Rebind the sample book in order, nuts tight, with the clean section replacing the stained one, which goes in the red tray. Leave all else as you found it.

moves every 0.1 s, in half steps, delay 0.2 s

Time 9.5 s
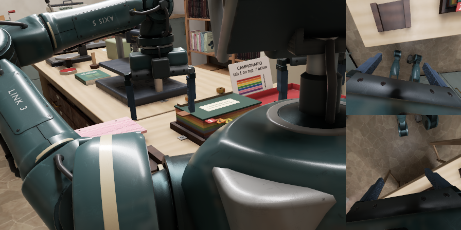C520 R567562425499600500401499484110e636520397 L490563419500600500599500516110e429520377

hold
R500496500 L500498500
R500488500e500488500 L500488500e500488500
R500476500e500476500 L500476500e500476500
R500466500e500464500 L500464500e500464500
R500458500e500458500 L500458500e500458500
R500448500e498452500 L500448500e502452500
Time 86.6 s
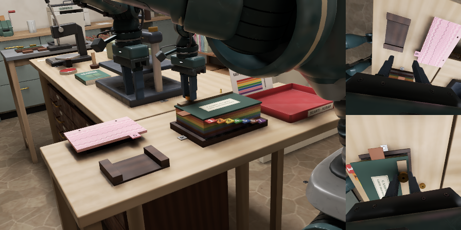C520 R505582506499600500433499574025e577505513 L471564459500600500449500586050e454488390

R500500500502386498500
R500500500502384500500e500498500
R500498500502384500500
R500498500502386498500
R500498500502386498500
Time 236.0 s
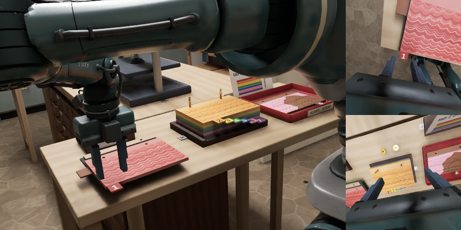C520 R533556524499600501587500549110e608496520 L462589408500600500586499551040e456510337

hold
L502500502
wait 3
L500512502
L500524502
L502536500498498500500
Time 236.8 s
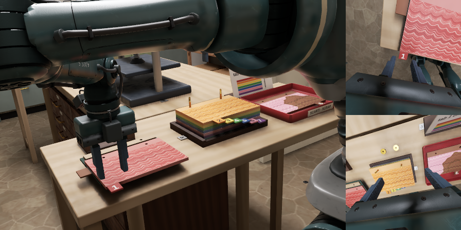C520 R533556524499600501587500549110e608496520 L463589408500600500586499551040e456510337

L502540500
L500536502
L500526500e494500513
L500514500e497496505
Le498496502
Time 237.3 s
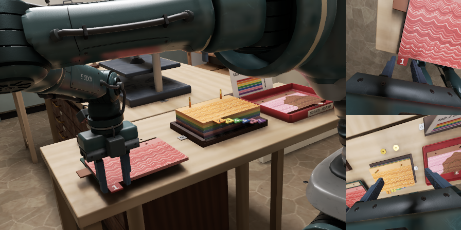C520 R533556524499600501587500549110e608496520 L463598409500600499586500552040e454511341

hold
hold
L500500500500500500460
hold
hold
hold
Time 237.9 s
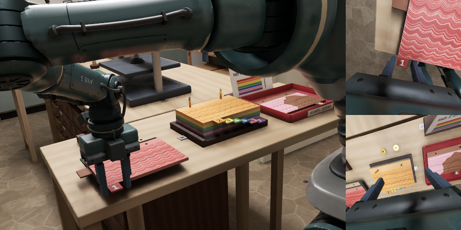C520 R533556524499600501587500549110e608496520 L463599409500600500586500552037e453511342

hold
hold
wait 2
L505484505
L512468512
L534456538
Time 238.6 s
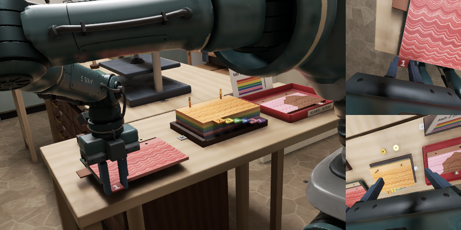C520 R533556524499600501587500549110e608496520 L463599409500600499586500552026e453511342

L555454563
L570460581
L574468584504502499500e480480604
L576472584e490480615
L576472584e498484617
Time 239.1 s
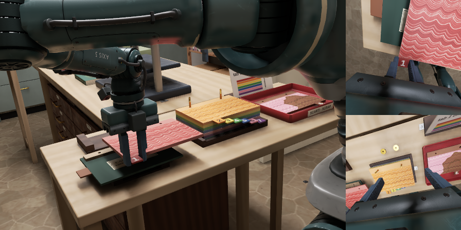C520 R533556524499600501587500549110e608496520 L475588422500600498586501552026e450508354

L576470584e506486614
L578472584e516488615
L576472584e523488610
L578472584504502497500e533490606
L576472582e538490598
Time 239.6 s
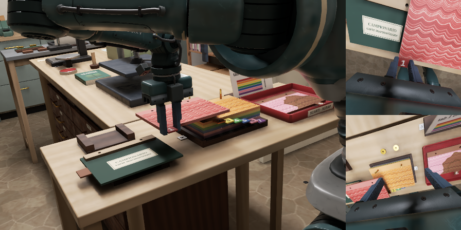C520 R533556524499600501587500549110e608497520 L495582444500600499586501551026e450503385

L574472581e545492593
L569476575e548494584
L562486566e546502572
L543500548e533506548
L527512531e523512531
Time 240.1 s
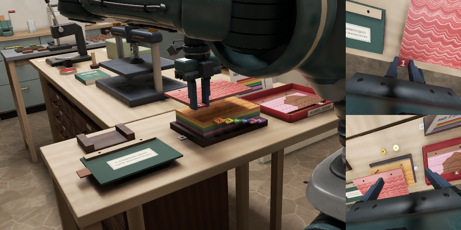C520 R533556524499600501587500549110e608497520 L513575464500600499586501550026e460501412

L512522514502500498500e510512515
L505522507
L502516502
hold
hold
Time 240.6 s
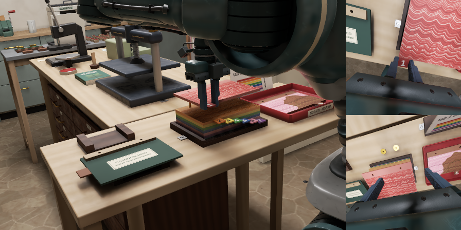C520 R533556524499600501587500549110e608496520 L519579470501600499586500550026e466503420

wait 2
L500498500502502500500
hold
L498502500502502500500
L498506500
L500510500
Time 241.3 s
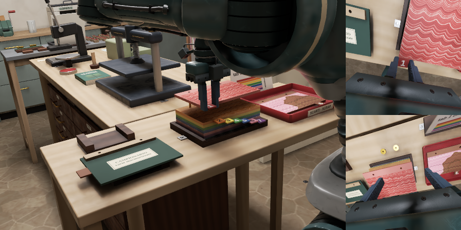C520 R533556524499600501587500549110e608496520 L519580470500600499587500550026e466504420

L500510500
L500508500
L500508502
L500510502
L500510500
